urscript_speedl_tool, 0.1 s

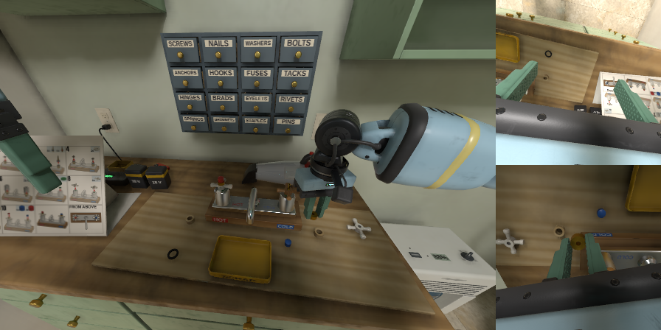R 163 318 282, 0 100 0, -99 0 -12, 21. L -315 130 172, 0 100 0, -99 0 12, 110. Base. Head 7 32. Camera 452, 0 54 84, 100 0 0

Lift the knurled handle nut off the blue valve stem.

speedl(in_tool([0.035, -0.018, 0.229, 0.00, 0.00, 0.48]), a=5) # right
rq_move(254) # right
speedl(in_tool([0.000, 0.000, 0.000, 0.00, 0.00, 0.00]), a=5) # left
rq_move(0) # left
set_base([0.000, 0.000, 0.00])
set_head([0.00, 0.00])
